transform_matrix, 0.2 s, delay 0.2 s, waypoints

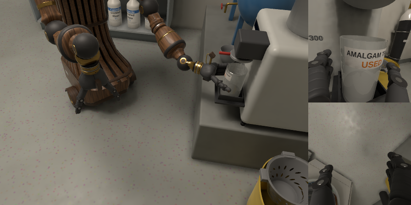R 578 -237 538, 0 0 -100, 0 100 0, 126, tips 0 -75 145, 23 74 147, 0 74 147, -23 74 147. L 735 330 490, 91 42 0, 42 -91 0, 126, tips 0 76 145, 23 -74 147, 0 -74 147, -23 -74 147. Camera 1199 -434 1166, -57 42 -71, 57 82 2
right matrix: -1.000 0.000 -0.001 0.578 0.000 1.000 0.000 -0.237 0.001 0.000 -1.000 0.538; gripper: 0.126; thumb: 0.000 -0.075 0.145; index: 0.023 0.074 0.147; middle: 0.000 0.074 0.147; ring: -0.023 0.074 0.147
left matrix: -0.002 0.418 0.909 0.735 -0.002 -0.909 0.418 0.330 1.000 -0.001 0.003 0.490; gripper: 0.126; thumb: 0.000 0.076 0.145; index: 0.023 -0.074 0.147; middle: 0.000 -0.074 0.147; ring: -0.023 -0.074 0.147

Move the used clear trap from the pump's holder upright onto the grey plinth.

right matrix: -1.000 0.000 0.000 0.579 0.000 1.000 0.000 -0.237 0.000 0.000 -1.000 0.539
left matrix: -0.001 0.418 0.909 0.735 -0.002 -0.909 0.418 0.330 1.000 -0.002 0.002 0.490; gripper: 0.106; thumb: 0.000 0.062 0.145; index: 0.023 -0.059 0.147; middle: 0.000 -0.059 0.147; ring: -0.023 -0.059 0.147
